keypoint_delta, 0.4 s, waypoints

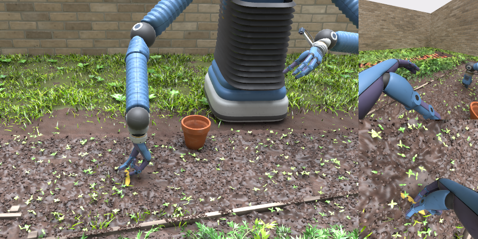R -190 791 1091, -60 79 -13, 77 61 16, 18, tips 16 18 144, 15 66 144, 6 36 80, -9 32 70. L 447 443 1272, -74 65 -18, -1 25 97, 116, tips 15 27 139, 24 -111 142, 6 -111 143, -9 -31 70. Camera 896, 1 46 89, 100 -2 0

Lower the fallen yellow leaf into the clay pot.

R519512505468454492449460488t499501500i501495499m500499500r500500500 L500501500499499500499500500t500500500i500501500m500501500r500500500
